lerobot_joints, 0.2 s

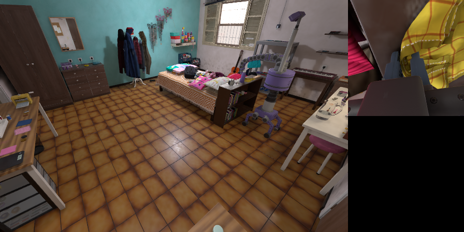R joints 10 32 -3 4 -3 29 85, 620 -66 800, -36 -2 -93, -93 -4 36, 18. Torso joints 180. Base. Camera -913 2603 1705, 70 -47 -54, -56 -83 -1
{"j1.pos": 9.6, "j2.pos": 32.3, "j3.pos": -3.1, "j4.pos": 4.2, "j5.pos": -3.1, "j6.pos": 29.0, "j7.pos": 84.8, "grip.pos": 19, "t1.pos": 180.3, "forward.pos": 0.0, "left.pos": 0.0, "turn_left.pos": 0.0}

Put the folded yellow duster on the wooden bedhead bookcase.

{"j1.pos": 9.4, "j2.pos": 31.3, "j3.pos": -3.1, "j4.pos": 4.8, "j5.pos": -2.7, "j6.pos": 29.0, "j7.pos": 84.7, "grip.pos": 25, "t1.pos": 180.4, "forward.pos": 0.1, "left.pos": 0.1, "turn_left.pos": 0.0}
